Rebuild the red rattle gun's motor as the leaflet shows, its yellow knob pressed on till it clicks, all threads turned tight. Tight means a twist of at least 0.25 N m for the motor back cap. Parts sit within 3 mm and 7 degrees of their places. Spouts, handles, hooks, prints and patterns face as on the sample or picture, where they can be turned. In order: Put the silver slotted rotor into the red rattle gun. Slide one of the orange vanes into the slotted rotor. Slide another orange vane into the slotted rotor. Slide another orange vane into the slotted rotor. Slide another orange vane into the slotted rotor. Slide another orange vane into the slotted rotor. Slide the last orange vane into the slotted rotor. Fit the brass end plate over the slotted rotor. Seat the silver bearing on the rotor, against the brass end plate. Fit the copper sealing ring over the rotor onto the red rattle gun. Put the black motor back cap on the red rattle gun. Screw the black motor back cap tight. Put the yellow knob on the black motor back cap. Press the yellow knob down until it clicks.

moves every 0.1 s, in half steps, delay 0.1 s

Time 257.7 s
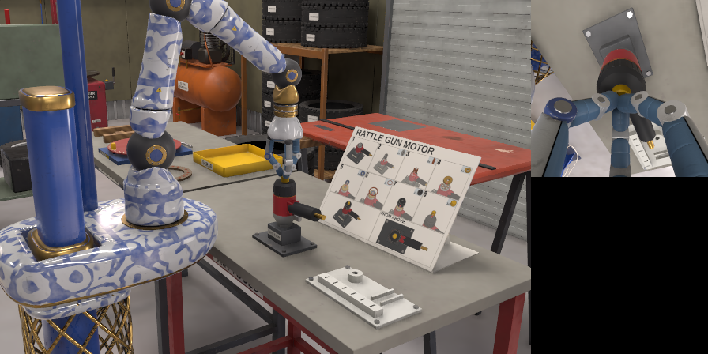C518 R515610613500600500594500466003t500490645i505503643m490507645e450505590

R498470501502500496500t500478500i529516502
R496458498502500493500t500491500i513507500
R491448494506500485500t500497500i504502500
R482444493509500478500
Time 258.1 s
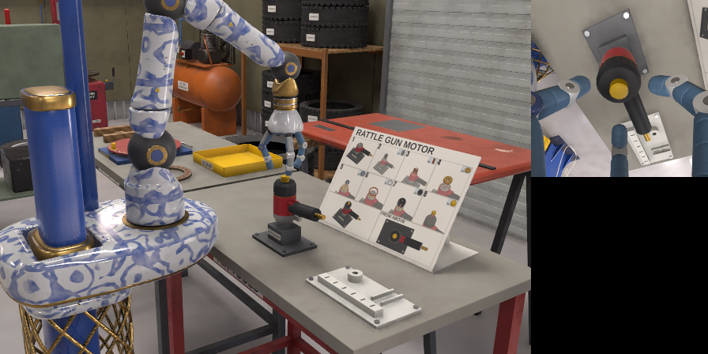C518 R515605614503600501594498465066t500459647i536521647m465520647e446504588

R476440491509500473500
R473442491509500473500e396506469
R480450493509500478500
R486462495506500485500
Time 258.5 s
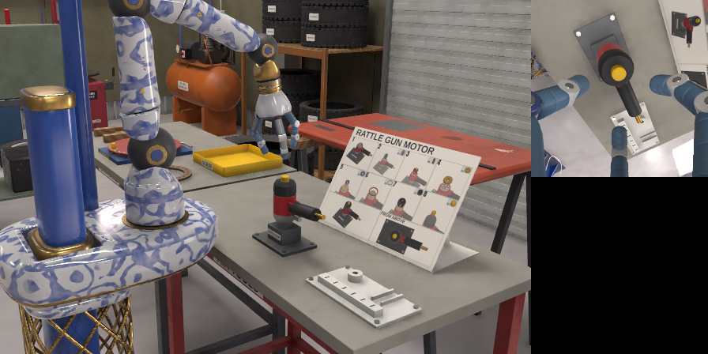C518 R511592612521598508592483465067t500459647i536521647m464521646e426504581

R496480498
R499494498
hold
hold
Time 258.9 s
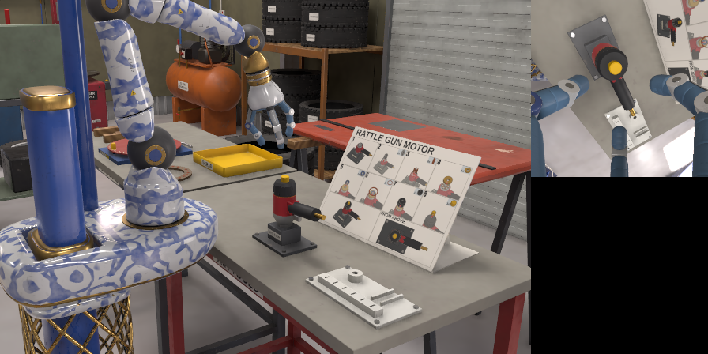C518 R509587612527596511591478464067t500459647i536521647m464521646e418506579

hold
hold
hold
hold
